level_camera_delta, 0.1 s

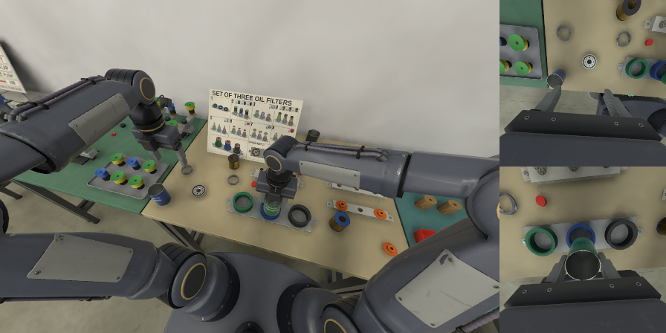R 79 502 270, 1 100 0, 97 -1 -26, 57. L -249 387 354, 0 100 0, 97 0 -25, 82. Base. Camera 621, 0 77 64, 100 0 0

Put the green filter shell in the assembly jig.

R450499523500500500492 L500500500500500500500 B500500500
